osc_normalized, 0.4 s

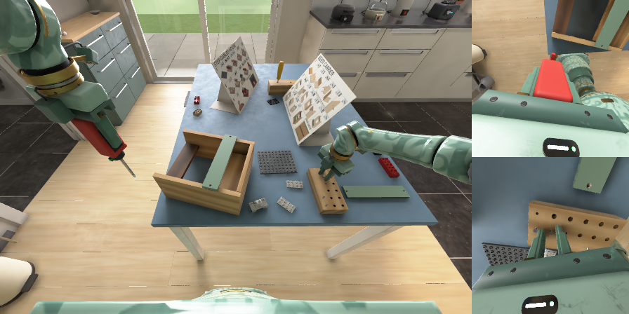R 522 -349 51, 0 0 -100, -92 -40 0, 22. L 403 280 365, 1 0 -100, -28 -96 -1, 42. Base. Head 0 50. Camera 130 0 630, 64 0 -77, 0 -100 0

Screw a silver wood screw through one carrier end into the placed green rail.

[-0.003, 0.003, -0.005, 0.000, 0.000, 0.000, 1.00, 0.000, 0.000, 0.000, 0.000, 0.000, 0.000, 0.42, 0.000, 0.000, 0.000, 0.000, 0.000]
